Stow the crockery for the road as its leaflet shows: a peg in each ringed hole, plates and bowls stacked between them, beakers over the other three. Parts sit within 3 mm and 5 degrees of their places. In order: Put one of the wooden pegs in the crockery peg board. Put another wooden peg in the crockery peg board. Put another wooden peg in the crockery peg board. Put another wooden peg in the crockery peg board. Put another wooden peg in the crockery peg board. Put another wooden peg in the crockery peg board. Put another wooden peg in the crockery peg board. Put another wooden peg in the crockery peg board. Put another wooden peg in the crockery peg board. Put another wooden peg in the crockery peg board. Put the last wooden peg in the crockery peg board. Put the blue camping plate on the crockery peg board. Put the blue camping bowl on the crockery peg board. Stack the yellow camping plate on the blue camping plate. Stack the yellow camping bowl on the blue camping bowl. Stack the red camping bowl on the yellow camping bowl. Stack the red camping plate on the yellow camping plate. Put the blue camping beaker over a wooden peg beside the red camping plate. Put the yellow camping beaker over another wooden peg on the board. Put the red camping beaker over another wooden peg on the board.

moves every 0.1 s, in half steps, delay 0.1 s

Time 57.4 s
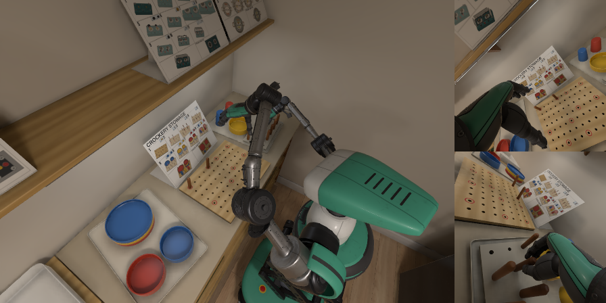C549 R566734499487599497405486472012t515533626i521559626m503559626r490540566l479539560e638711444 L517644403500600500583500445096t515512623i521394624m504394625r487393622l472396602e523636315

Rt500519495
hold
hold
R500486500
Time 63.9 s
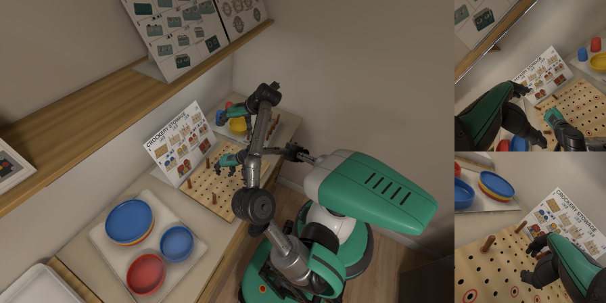C549 R507720404490599503403489523036t515521624i523572625m506572625r490540566l479539560e596716434 L517644404500600500583500445096t515512623i521394624m504394625r487393622l472396602e523636315

R547500604e578504527
R545500603500502500500e579500523
R547500606500502502500
R547500604
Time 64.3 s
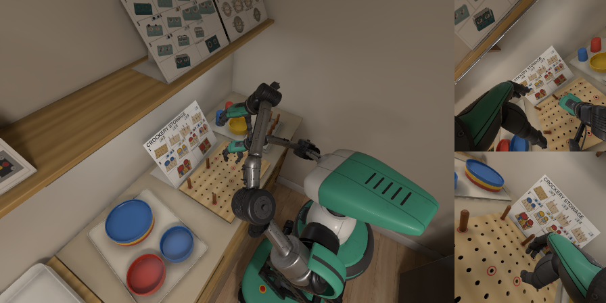C549 R516720426489599503403489524036t515521624i524572625m506572625r490540566l479539560e613716440 L517644403500600500583500445096t515512623i521394624m504394625r487393622l472396602e523636315

R547502604
R547502604500500500500
R547500604500500502500
R547500604
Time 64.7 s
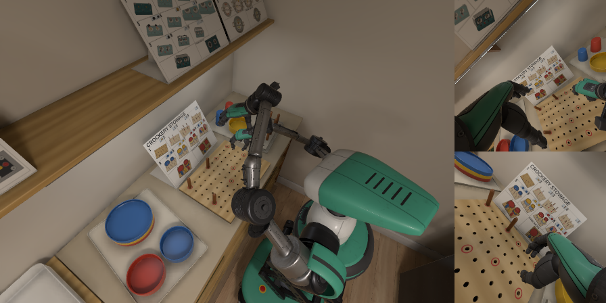C549 R526720448489599503403488523036t515521624i524572625m506572625r490540566l479539560e629713444 L517644403500600500583500445096t515512623i521394624m504394625r487393622l472396602e523636315

R547500604
R547500604
R547500604501502502500
R547500604
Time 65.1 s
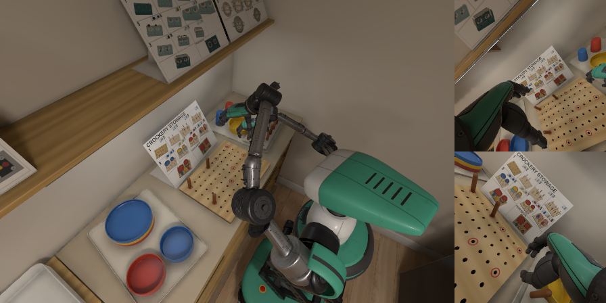C549 R536720470488599503403488523036t515521624i524572625m506572625r490540566l479539560e639709445 L517644403500600500583500445096t515512623i521394624m504394625r487393622l472396602e523636315

R546502601
R539510586
R528518562
R515514532502500500500
